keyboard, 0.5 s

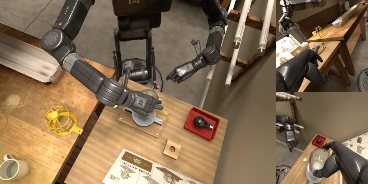R 68 712 282, 15 91 37, 92 0 -38, 80, tips 15 2 125, 23 98 127, 6 95 125, -10 43 56, -22 42 51. L 219 889 484, -35 94 0, 81 31 50, 27, tips 15 -18 124, 16 -76 125, 6 -44 74, -10 -40 66, -22 -39 60. Base. Camera 947, 4 91 40, 100 -4 0

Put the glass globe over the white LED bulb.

R> a1 f65 x15 L> a1
